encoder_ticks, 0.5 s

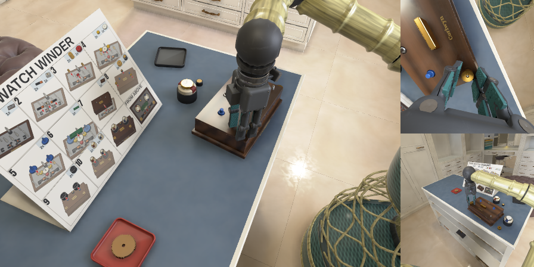R joints 105 30 96 104 106 100 -125, 669 0 86, 0 1 -100, -35 94 0, 33. Torso joints 406. Base. Camera 768 518 653, 0 -65 -76, -100 -4 3
3247,2389,3145,3229,3258,3184,631,33,406,0,0,2048

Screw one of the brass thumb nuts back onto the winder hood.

3228,2387,3168,3229,3249,3201,317,9,406,0,0,2048
